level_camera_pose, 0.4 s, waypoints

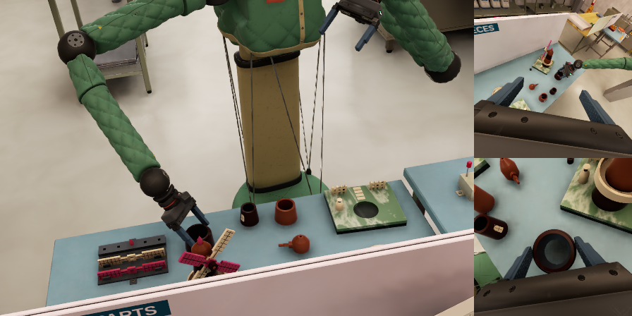R -218 1190 1171, 53 82 -23, -39 0 -92, 82. L 227 673 1365, -62 58 -54, -72 -13 68, 110. Base. Camera 1269, -5 61 79, 100 8 0
R445798543553582477461500408082 L557668591438558446428487568110 B500500500

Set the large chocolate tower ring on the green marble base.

R481781541547582467442500419080
